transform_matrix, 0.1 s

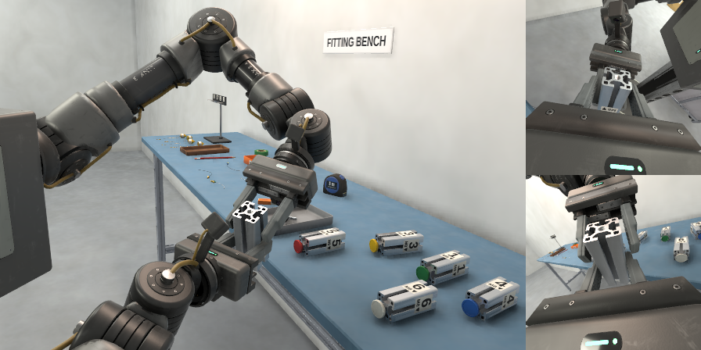R 455 261 140, 18 98 1, 98 -17 -13, 40. L 458 247 173, -21 -81 -55, -98 17 13, 54. Camera 692 -336 419, -34 91 -26, 94 35 2
right matrix: 0.121 0.977 0.176 0.455 -0.032 -0.173 0.984 0.261 0.992 -0.125 0.011 0.140; gripper: 0.040
left matrix: 0.005 -0.977 -0.214 0.458 -0.567 0.174 -0.805 0.247 0.824 0.125 -0.553 0.173; gripper: 0.054

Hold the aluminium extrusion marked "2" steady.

right matrix: 0.120 0.977 0.176 0.456 -0.034 -0.174 0.984 0.261 0.992 -0.124 0.013 0.141; gripper: 0.030
left matrix: 0.005 -0.977 -0.214 0.459 -0.567 0.174 -0.805 0.250 0.823 0.126 -0.553 0.175
